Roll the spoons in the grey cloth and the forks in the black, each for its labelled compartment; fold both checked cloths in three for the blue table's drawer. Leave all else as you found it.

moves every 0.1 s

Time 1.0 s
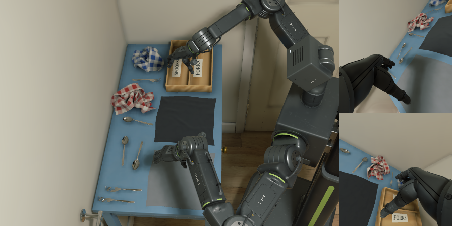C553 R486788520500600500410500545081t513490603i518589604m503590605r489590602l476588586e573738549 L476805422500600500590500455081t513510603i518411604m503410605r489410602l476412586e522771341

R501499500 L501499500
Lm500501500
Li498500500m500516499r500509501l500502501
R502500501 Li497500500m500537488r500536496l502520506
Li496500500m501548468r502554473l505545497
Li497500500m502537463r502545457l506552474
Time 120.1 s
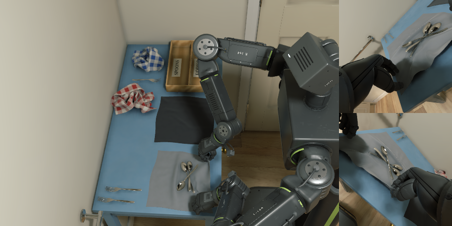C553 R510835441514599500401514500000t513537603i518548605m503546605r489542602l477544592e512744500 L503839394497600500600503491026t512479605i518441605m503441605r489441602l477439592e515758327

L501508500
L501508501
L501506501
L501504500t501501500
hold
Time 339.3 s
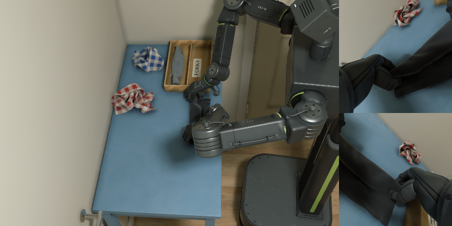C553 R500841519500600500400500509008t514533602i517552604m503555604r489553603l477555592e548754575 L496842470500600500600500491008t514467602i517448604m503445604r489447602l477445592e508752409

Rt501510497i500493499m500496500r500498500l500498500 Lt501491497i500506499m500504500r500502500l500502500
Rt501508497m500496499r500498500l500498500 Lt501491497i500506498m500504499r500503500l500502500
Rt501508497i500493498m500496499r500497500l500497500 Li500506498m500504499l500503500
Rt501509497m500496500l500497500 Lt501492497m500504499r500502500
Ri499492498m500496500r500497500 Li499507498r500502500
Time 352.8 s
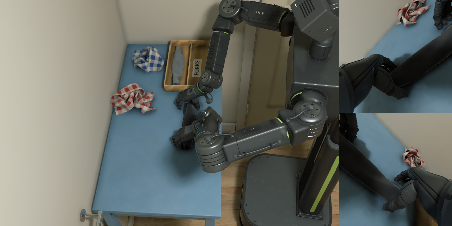C553 R492841510499600500400499509066t512501605i518579606m503580605r490579602l476580590e542759568 L489841467499600500600501491065t513499605i517423605m503419605r490421602l477421590e511757400

Rt501522499i500489500m501492500r500497500l500497501 Lt501478499i500511500m500508500r500504500l500502501
Rt501519499m501493500 Lt501481498i500509499m500506500
Rt501512498i500492499m500492500r500490500l500491501 Lt501486498i500508499m500507500r500506500l500503501
Rt500501499m500492500r500486500l500487501 Lt500495499i500506499m500509500r500515500l500514501
Rt500498499i500496499r500489500l500490501 Lt500501500i500504500m500507500r500512500l500512501
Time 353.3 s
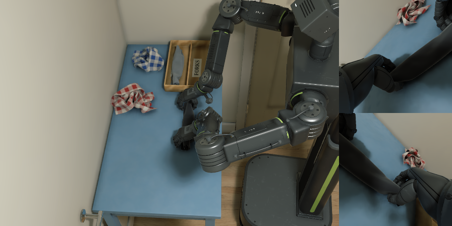C553 R492841510500600500400500509033t514522604i518568606m503568605r490569602l477570592e542759568 L488841467500600501600500491031t514477604i517436605m503430605r490428603l477427592e511757400

Rt499491501i500500499m500501500r500498500l500499501 Lt499509501i500498500m500501500r500505500l500503500
Rt499487501i500504500m500506500r500507500l501505501 Lt499514501i500492500m500496500r500494500l500493500
Rt499487501i500506500m500507500r500509500l501506500 Lt499515501i500490500m500494500r500491500l500491500
Rt499486500m500506500r500506500l501504499 Lt499515500i500491500
Rt499488500m500503500l500503499 Lt500514500i500496500
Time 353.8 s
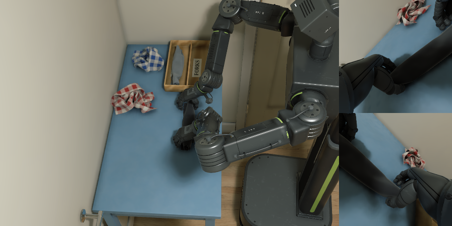C553 R492841510500600500400500509049t513511604i518572605m503572605r490572602l477572592e542759568 L488841467500600501600500491047t513488604i517428605m503428605r490428603l476425592e511757400

Rt500490499m500501500 Lt500512499
Rt500493499 Lt500509499
Rt500498500 Lt500503500m500499501
Rt500503501m500500501 Lt500497501i500501500
Rt500507501i500497501m500497501r500498500l500498500 Lt500493501i500504500m500502501r500503500l500502500
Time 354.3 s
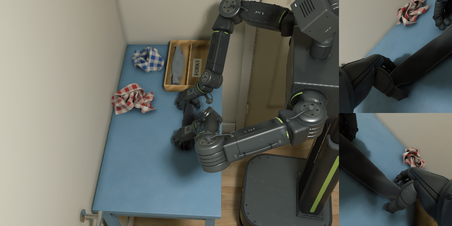C553 R492841510500600500400499509059t512502604i518573605m504573605r490573602l477575592e542759568 L489841467499600500600501491060t513499604i517427605m503428605r490427603l477426592e511758400

Ri500497500 Ll500502500
Lt500495500m500502500l500501499
Rt500503500m500498500 Lt500499500m500501500
Rt501512500i500494500m500495500 Lt500491500i500505500m500503500
Rt501520497i500490499m500493499 Lt501483499i500509500m500506500
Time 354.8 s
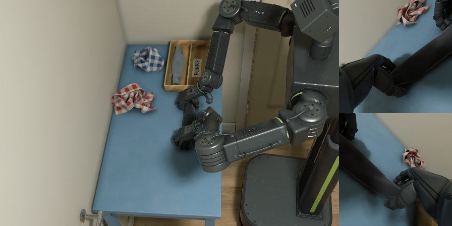C553 R492841510500600500400500509047t512509605i518567605m504570605r490571602l477572592e542759568 L489841467500600500600501491050t513493605i517433605m503429605r490430603l478431593e511757400

Rt502522497i500489499m500492499r500496500l500498500 Lt501477497i500511499m500507499
Rt501515497i500492499m500493499r500489500l500490500 Lt501482497i500509499m500507499r500509500l499506499
Rt500499500i500498500m500495500r500487500l500487500 Lt500492499m500507500r500513500l499510499
Rt499489502i500501501m500497501r500489500l500488500 Lt499508502i500501501m500504501r500513500l500512498
Ri500502501m500499501r500495500l500495500 Lt499510502i500499501m500502501r500507499l500505499
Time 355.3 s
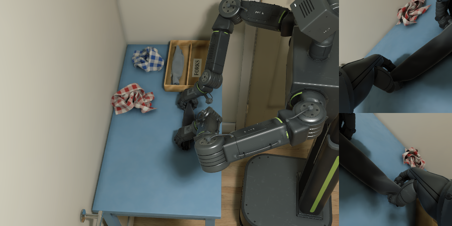C553 R492841510500600500400500509028t513520604i518560605m504562605r490558602l477559592e542759568 L488841467499600501600501491026t513478604i517441605m503438605r490442603l477442592e511757400

Rt499491502i500504501m500502501r500503500l500503500 Lt500510501i500496500m500498500r500498500l500497500
Rt500493500i500506500m500504500r500509500l500509500 Lt500508500i500493500m500496500r500491500l500491500
Rt500494500i500507500m500505500r500509500l500510500 Lt500507500i500492500m500495500r500490500l500490500
Rt500494500i500506500m500505500r500507500 Lt500507501i501493501r500493500
Rt500495500i500505500m500504500 Lt500506501i501494501m500496501
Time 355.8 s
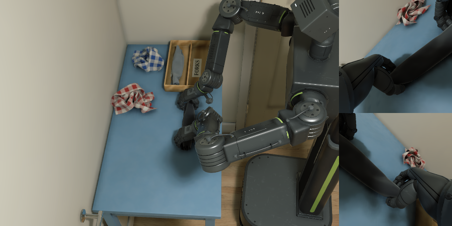C553 R492841510500600500400500509041t513512604i518566605m504566605r490567603l477569592e542759568 L489841467500600501600501491041t513487604i518434605m503434605r489433602l477431592e511757400

Rm500504500
Rt500497501 Lt500504500i500496500m500499500
Rt500504500i500499500m500500501r500497500l500498500 Lt500496500i500502500m500501500r500505500l500504500
Rt501513499i500494500m500496500 Lt500487498i499507499m500503499r500503500l500502500
Rt501521496i500489499m500494499 Lt501479496i499511498m500505499r500501500
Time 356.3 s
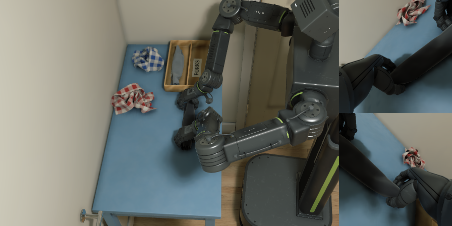C553 R492841510500600500400500509037t513517604i518565605m504568605r490565603l477567592e542759568 L489841467500600501600500491036t513484604i518435605m503435605r489436603l477434592e511757400

Rt501521496i500489499m500493499r500496500l500496500 Lt502477495i500512498m500505499r500503500l500503500
Ri500491499m500493499r500494500l500494500 Lt501488498i500508499m500505500r500506500l500506500
Rt500500501i500497500m500496500r500493500l500492500 Lt500503502i500501501m500502501r500507500l500508500
Rt499494502l500495500 Lt499508503l500505500
Rt499490503i500502501m500501501r500500499l500499500 Lt499510503i500497501r500500499l500500499
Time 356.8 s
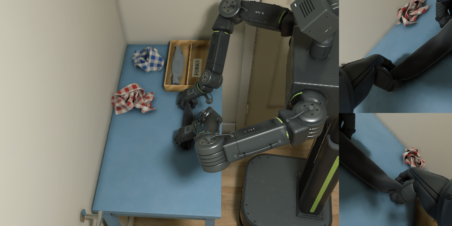C553 R492841510500600500400500509018t513529602i518557604m504560604r490558603l477560592e542759568 L489841467499600501600501491021t513474603i517443605m503439605r489442602l477441592e511757400

Rt499488502i500504501r500503500l500503500 Lt499510501i500496500m500500501r500496500l500496500
Rt500489502i500504501m500502501r500504500l500504500 Lt499509501i500496500l500495500
Rt500491501i500505501 Lt499508500i500496500m500499500
Rt500492501i500505501 Lt500507501i500498501
Rt500501500i499500500m499500500r500495500l500495500 Lt500498500i500500501m500501500r500504500l500504500
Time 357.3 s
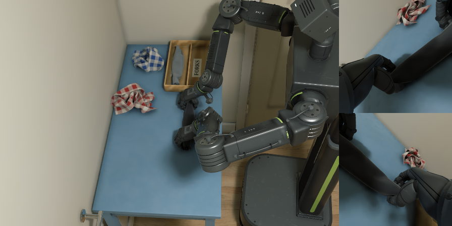C553 R492841510500600500400500509031t513518604i518560605m504561605r490562602l477563592e542759568 L489841467500600501600501491031t512482604i517438605m503438605r489438602l477436592e511757400

Rt500509499i500496500m500498500r500494500l500494500 Lt501489499i500505500m500503500r500505500l500506500
Rt501517496i500492498m500496499 Lt502481496i500509498m500505499
Rt502521494i500489498m500495499 Lt502480494i500511497m500506498r500503500
Rt501512496i500492498m500496499r500498500l500498500 Lt501486495i500510498m500505499r500503500l500503500
Rt501509497i500494499m500496499r500497500l500498500 Lt500492497i500507498m500504499r500503500l500503500
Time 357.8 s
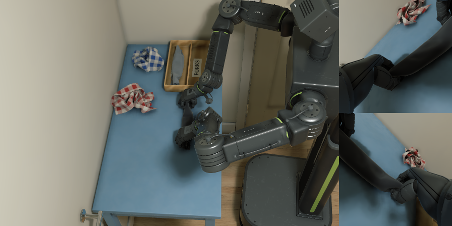C553 R492841510500600500400500509006t514536600i518552604m503557604r490555602l476557592e542759568 L488842467500600501600500491002t514461599i517448603m503445604r489445602l476443592e511758400

Rt500506499i500495499m500496500r500497500l500497500 Li500504499m500503500r500503500l500503500
Rm500496500r500497500 Lt500496499i500505499m500503500r500503500l500503500
Rt500507498i499494499m500496500r500497500l500497500 Lt500495499i500505499m500503500r500503500l500503500
Rt501508497i499492498m500496499r500497500l501497500 Li500506499m500503500
Rr500497500l501497500 Lt501494498i500507499m500503500r500502500l501502500
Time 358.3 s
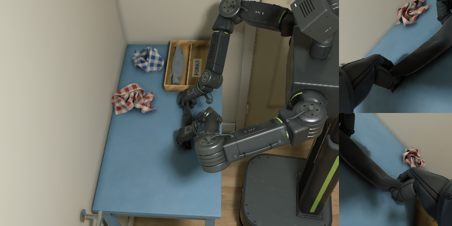C553 R492841510500600500400500509002t514538601i517551604m503552604r490551602l477553592e542759568 L489842467500600501600500491000t514461600i518448604m503449604r489449602l476447592e511758400

Rt501509496i500491497m500496499r500497500l500497500 Lt501493497m500503499r500502500l501502500
Li499508498m500503499r500503500l500502500
Lt500492497m500504499l500502500
Rl500499500 Ll500502500
Rt501510496i500490497 Lt501491496i500509497r500501500
Rr500499500 Lr500501500l500502500
Lt501490496m500504499
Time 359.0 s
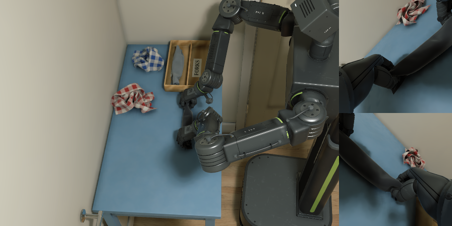C553 R492841510500600500400500509001t514538601i518551605m503551604r490548602l477550592e542759568 L489841467500600501600501491000t514461601i517449605m503450604r490452603l477451592e511758400

R501501500m501496499l500499500
Rt500511496r500499500 Lr500501500
Li500510497
Ri499489497
Rt500511495r500499500l500499500 Lr500501500
R500500500m500495498 L500500500t500490495m501504498l500501500
R501499500t500512494i499488496r500498500l500499500 L500498500
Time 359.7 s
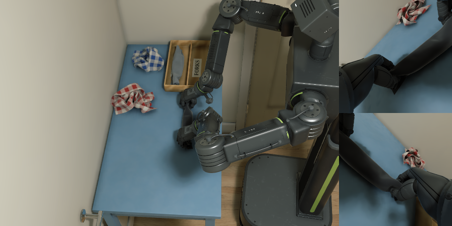C553 R492841510500600500400500509001t514538602i518551605m504551605r490547603l476548592e542759568 L489841467500600501600500491000t515461601i518449605m503451605r490454603l477452592e511757400

R501495500 L501494500
R501490500 L501490500i499511496
R501485500 L501485501e499489501
R501483500l501499500 L501482501
R500479501 L501478502
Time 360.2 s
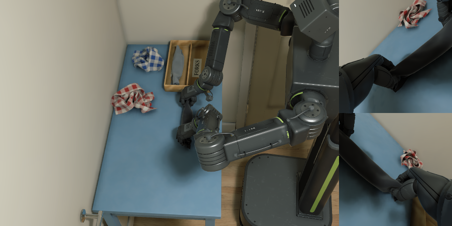C553 R492836510500600500400500509000t514538602i518551606m504550605r490545603l477547592e543756569 L488836467500600500600500491000t515461601i518448605m504451604r490454603l477453592e510754399

R498474504500499499500e502478505 L501474504499499499500
R496468506 L500468507499498499500
R494462509500498499500 L499462510
R494463511499498499500 L500463511500498499500e499477506
R495468510499498499500 L500468510500498499500
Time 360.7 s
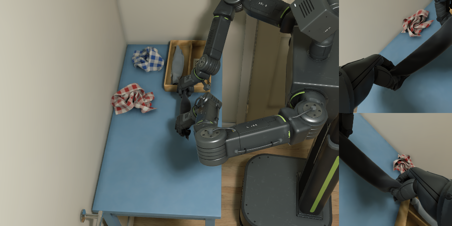C553 R490823513501600500400501507000t514538602i518551606m504550605r490545603l477547592e545746572 L488823470501600500600499493000t515461601i518448605m504451604r490454603l477453592e510747400

R497477507500498499500 L500478507
L500487504
hold
R500499500
hold
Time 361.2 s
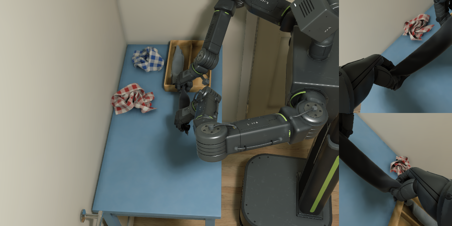C553 R489819515502600500400502505000t514538602i518551606m504550605r490545603l477547592e546742573 L488819472502600500600498495000t515461601i518448605m504451604r490454603l477453592e510743401

hold
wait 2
R498499505 L500500505500499499500
R493498512500498500500 L498499512500498499500e497494517
R486497523500497499500 L495498524500496499500e494491531
R480497533500495499500 L493496535500495499500e494490542
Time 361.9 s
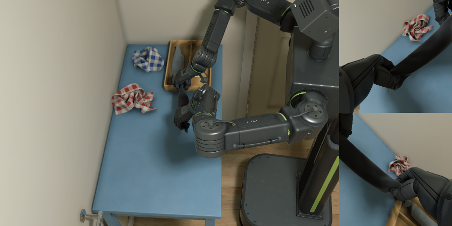C553 R487819518502600500400502503000t514538602i518551606m504550605r490545603l477547592e548742575 L487819475502600500600498497000t515461601i518448605m504451604r490454603l477453592e509742405

R474496543500494499500 L491496546500493498500e495488554
R471496549500493499500 L490496552501492498500e498492560
R469495552500493499500 L488494555501491498500
R468495552500493499500 L488495555501491498500
R470494548500494500500 L489495551501492497500
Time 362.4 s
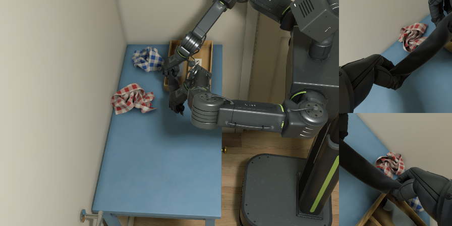C553 R475817538505600500400505494000t514538602i518551606m504550605r490545603l477547592e552740579 L482817496506600500599494508000t515461601i518448605m504451604r490454603l477453592e508739429

R473495543500494500500 L491496546501493498500
R479496534 L493497535500495499500
R486497524500497500500 L495497525500496500500
R493498512 L497498513
R497498504 L499499505501499500500
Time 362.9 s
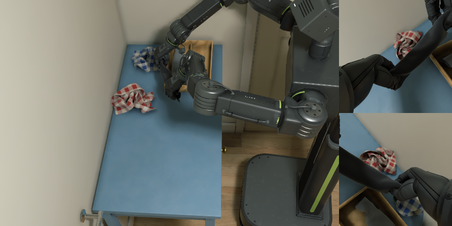C553 R466816552506600500401506488000t514538602i518551606m504550605r490545603l477547592e552743579 L479816511509600501598491516000t515461601i518448605m504451604r490454603l477453592e511744443

L501499500
R501498499501500501500
R501499499
hold
hold
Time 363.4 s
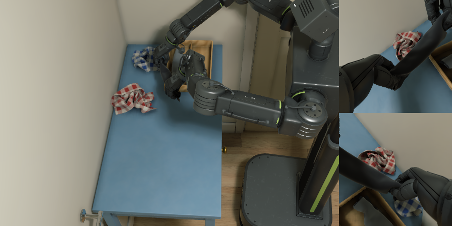C553 R466816552505600501401505488000t514538602i518551606m504550605r490545603l477547592e552743579 L479816512509600501598491516000t515461601i518448605m504451604r490454603l477453592e511744444

hold
hold
R501499497 L501499497
hold
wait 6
B500500499
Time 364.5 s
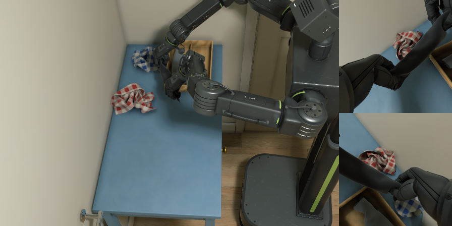C553 R465816552505600501401505488000t514538602i518551606m504550605r490545603l477547592e552743579 L479816511509600501598491516000t515461601i518448605m504451604r490454603l477453592e511744443

B500501497
B500502494
B500502491
B500503488
B500503486
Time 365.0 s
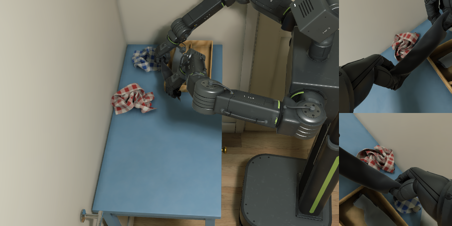C553 R467816554505600501401505490000t514538602i518551606m504550605r490545603l477547592e554743580 L480816514509600501599491514000t515461601i518448605m504451604r490454603l477453592e510744445

B500504485
B500504484
B500504483
B500504482
B500504482
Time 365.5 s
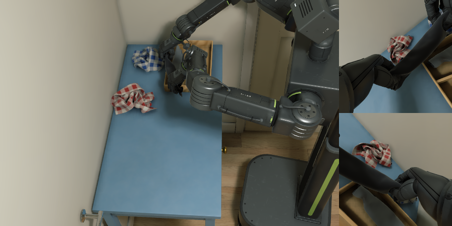C553 R472816561505600500400505496000t514538602i518551606m504550605r490545603l477547592e560743581 L482816519509600501599491508000t515461601i518448605m504451604r490454603l477453592e508744449

B500504483
B500504484
B500504486
B500503487
B500502490
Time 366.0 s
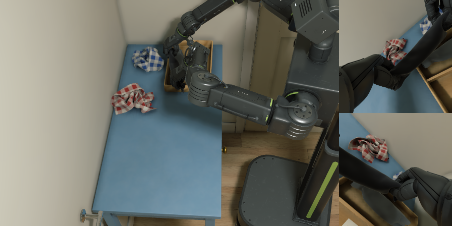C553 R477816566505600500400505501000t514538602i518551606m504550605r490545603l477547592e566743582 L485816524509600500600491502000t515461601i518448605m504451604r490454603l477453592e507744453

B500502492
B500501495
hold
B500500499
B500501497
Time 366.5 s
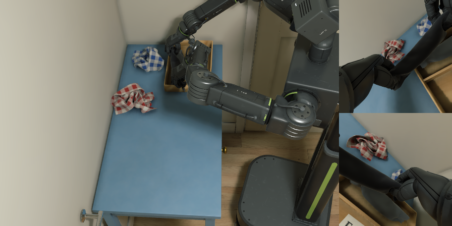C553 R479816568505600500400505503000t514538602i518551606m504550605r490545603l477547592e568743582 L485816526509600500600491501000t515461601i518448605m504451604r490454603l477453592e506744454

B500502493
B500502490
B500503488
B500503487
B500504485
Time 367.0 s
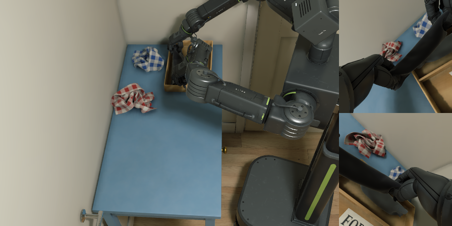C553 R482816572505600500400505507000t514538602i518551606m504550605r490545603l477547592e572743582 L487816529509600500600491497000t515461601i518448605m504451604r490454603l477453592e506744456

B500504483
B500504482
B500504482
B500504483
B500504483
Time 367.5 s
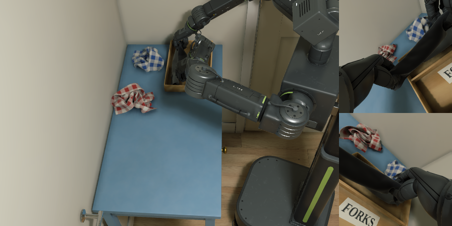C553 R488816577505600499401505513000t514538602i518551606m504550605r490545603l477547592e578743583 L491816535509600499599491491000t515461601i518448605m504451604r490454603l477453592e505744461

B500504485
B500504486
B500503488
B500502490
B500501493
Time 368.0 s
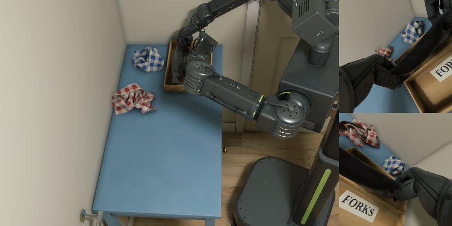C553 R493816581505600499402505517000t514538602i518551606m504550605r490545603l477547592e583743582 L494816539509600499599491486000t515461601i518448605m504451604r490454603l477453592e504744464

B500501496
B500501498
B500501497
B500501495
L500499499 B500502491
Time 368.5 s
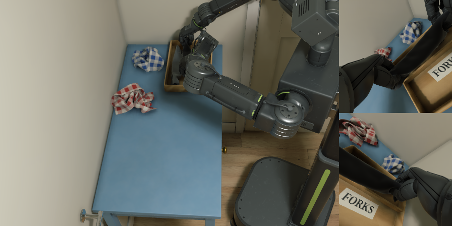C553 R494816583505600499402505519000t514538602i518551606m504550605r490545603l477547592e585743582 L494816540509600499598491485000t515461601i518448605m504451604r490454603l477453592e504744466

B500503488
B500503486
B500504485
B500504483
B500504483
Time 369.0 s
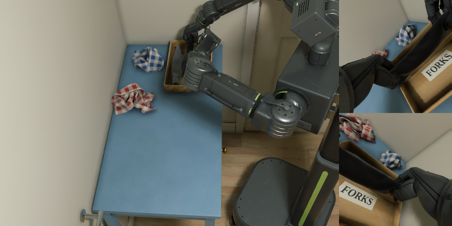C553 R500816587505600499403505524000t514538602i518551606m504550605r490545603l477547592e590743582 L498816544508600498598491480000t515461601i518448605m504452604r490454603l477453592e503744469

B500504484
B500504485
B500503487
B500502490
B500502493
